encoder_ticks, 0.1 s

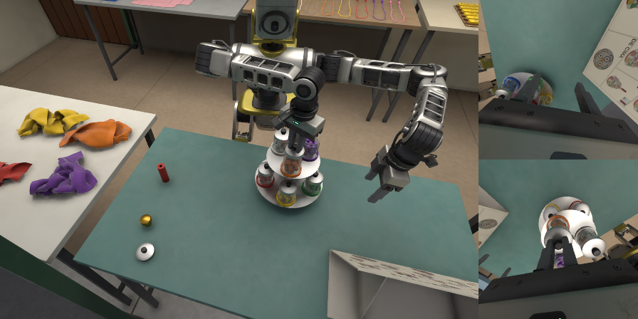R joints 119 -10 -98 60 -59 94 -79, 421 111 273, 0 0 -100, -53 -85 0, 16. L joints 117 58 -111 82 -67 91 -69, 480 337 202, -1 -17 -99, 100 -3 -1, 68. Torso joints 339. Base. Camera 967 53 832, -64 -13 -76, -18 98 -2
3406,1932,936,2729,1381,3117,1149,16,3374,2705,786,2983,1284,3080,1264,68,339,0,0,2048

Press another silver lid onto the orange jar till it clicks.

3393,1940,929,2755,1373,3098,1161,9,3375,2705,786,2984,1284,3080,1264,68,339,0,0,2048
